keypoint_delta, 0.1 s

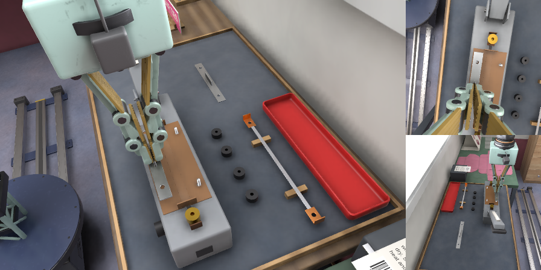R -116 342 313, 1 100 0, 94 -1 34, 2. Camera 1245, -8 72 69, 99 11 0

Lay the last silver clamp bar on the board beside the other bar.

R514486508503499501495499498
